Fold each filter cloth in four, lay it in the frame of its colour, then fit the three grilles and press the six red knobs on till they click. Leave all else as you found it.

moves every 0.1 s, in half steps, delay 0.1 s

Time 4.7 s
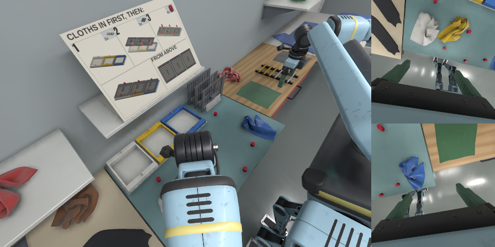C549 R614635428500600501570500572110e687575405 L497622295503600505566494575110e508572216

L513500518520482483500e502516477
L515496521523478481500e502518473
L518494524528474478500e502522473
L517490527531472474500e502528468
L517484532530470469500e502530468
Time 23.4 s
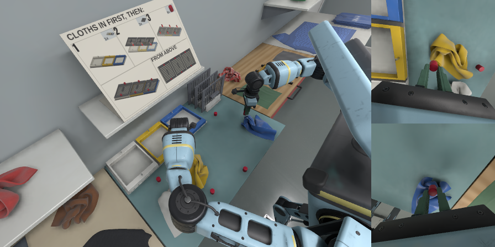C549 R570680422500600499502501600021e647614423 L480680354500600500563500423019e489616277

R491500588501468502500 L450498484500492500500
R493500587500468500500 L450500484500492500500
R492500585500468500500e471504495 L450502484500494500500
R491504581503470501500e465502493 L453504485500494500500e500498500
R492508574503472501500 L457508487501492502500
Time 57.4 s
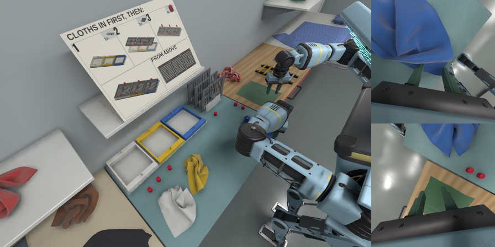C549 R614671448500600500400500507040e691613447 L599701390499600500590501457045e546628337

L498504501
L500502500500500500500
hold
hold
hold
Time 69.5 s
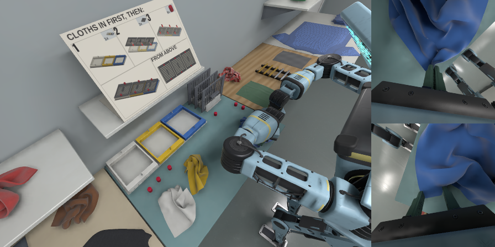C549 R604701410500600500400500505046e671629445 L582695374499600500595500468002e530623320

R499508498
R500508500500500500497
hold
hold
hold
L500500500
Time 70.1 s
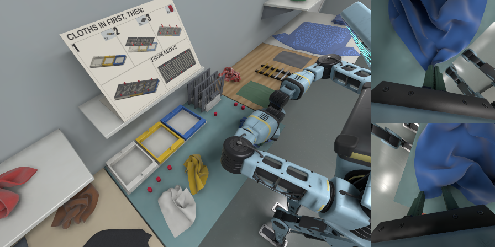C549 R603702410499600500400499504043e671630445 L582695374499600500595500468002e530623320

hold
R503506501501500497503
hold
R500506500501500497497
hold
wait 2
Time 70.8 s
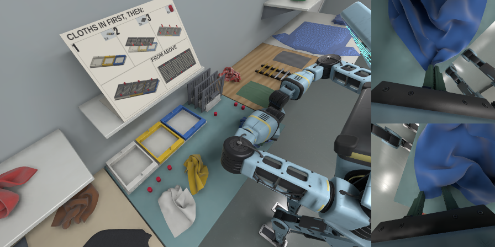C549 R603702410500600500400500505043e670629445 L582695374499600500595500468002e530623320

hold
hold
R503506501500500500497
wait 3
R502508499501500497496
hold
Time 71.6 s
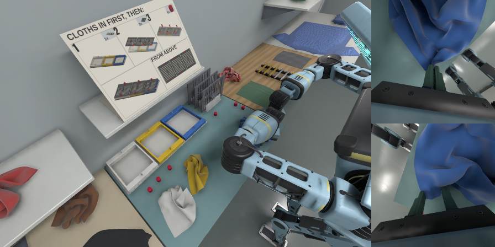C549 R603702410499600500400499505036e671630445 L582695374499600500595500468002e530623320

R503506501
R503508501499500498500
R503506501499500498496
hold
R503508501
hold
hold
R503506501
hold
hold
R503508501
hold
hold
R503506501
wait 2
R503508501
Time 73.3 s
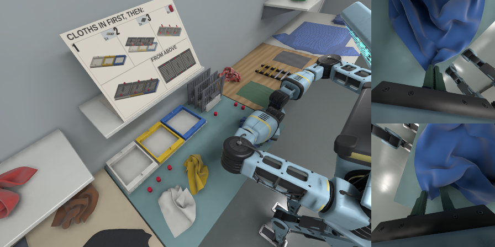C549 R603702410499600500400499505032e671630445 L582695374499600500595501468002e530623320

hold
hold
hold
R503506501
hold
hold
hold
R503508501
hold
hold
hold
hold
R503506501
hold
hold
R503508501
hold
hold
hold
R503506501
hold
hold
R503508501
hold
hold
hold
hold
R503506501
hold
hold
R503508501
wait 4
R503506501501500497495
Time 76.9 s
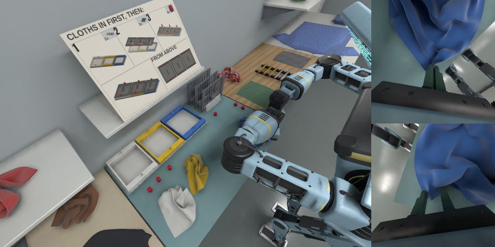C549 R603702410499600500400499505032e671630445 L582695374499600500595501468002e530623320

hold
hold
R503508501
R503508501499500498495
hold
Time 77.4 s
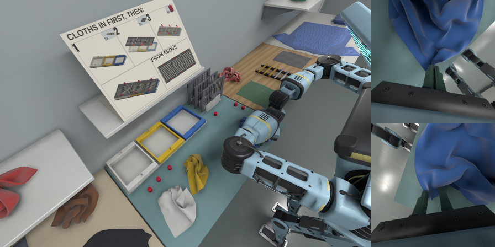C549 R603702410499600500400499505023e670630445 L582695374499600500595501468002e530623320

hold
hold
R503506501502500499496
hold
R503508501501500497497
hold
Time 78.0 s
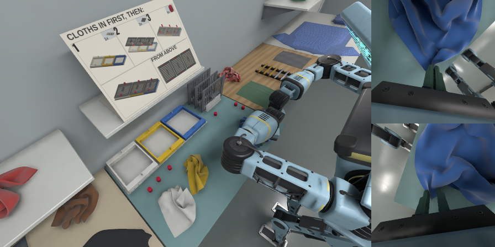C549 R603702410499600500400499505019e671630445 L582695374499600500595500468002e530623320

R503508501499500498497
hold
R503506501
hold
R503508501502500499495
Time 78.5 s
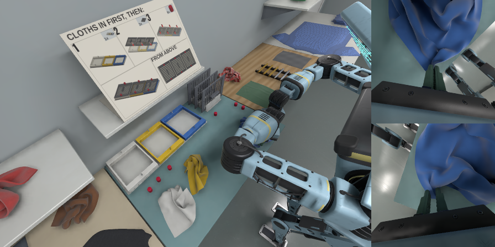C549 R603702410500600500400500505014e670630445 L582695374499600500595500468002e530623320

hold
hold
R502506499
R502506499499500498497
R500506500499500498497
hold
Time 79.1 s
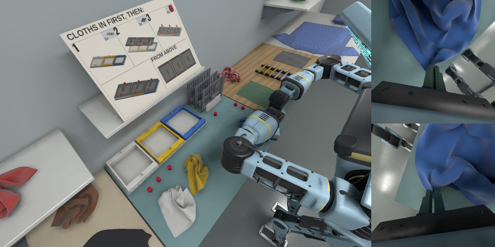C549 R604702410500600500400500505007e670630445 L582695374499600500595500468002e530623320

hold
hold
hold
hold
hold
hold
R501508502
hold
R500506500
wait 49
R500502500
hold
R501504502500500500495
hold
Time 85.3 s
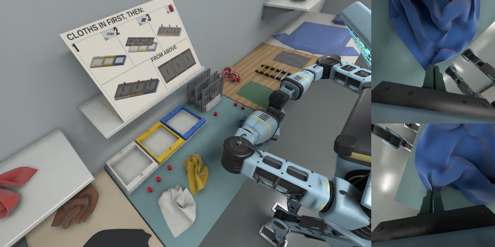C549 R603702410500600500400500505005e670630445 L582695374499600500595500468002e530623320

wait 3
R500502500
R500498500500502500500 L497498499
R498490497500504500500 L492492495500502500500
R499478494500508500500 L488486489502504499500
R495464489500512500500 L482478483502508499500
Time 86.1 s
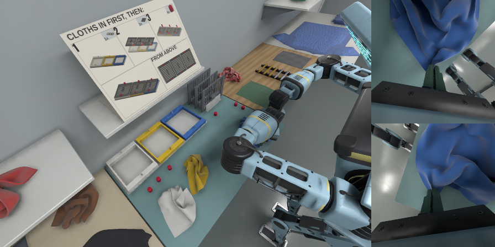C549 R603701410500600500400500506003e670629445 L581694374499600500594501467002e529623319

R492452486500514500500 L476470480499510498500
R492446484502516499500 L472464477497510499500
R492444484500518500500 L472462475500510500500
R492442484500518500500 L475458475500510500500
R491440482500516500500 L476454477500510500500
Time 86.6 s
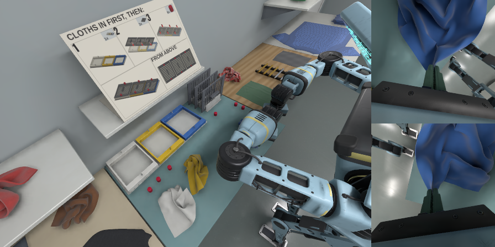C549 R602688406500600500402500520003e668624445 L575686368500600501591500459002e524618310

R493442481500516500500e483466496 L479450478500510500500
R493444481500516500500e483464496 L483448480497510499500
R493442481500516500500 L486444481497510499500
R495442480499516498500 L486446481500510500500e495464473
R493442481500514500500 L485444479500510500500
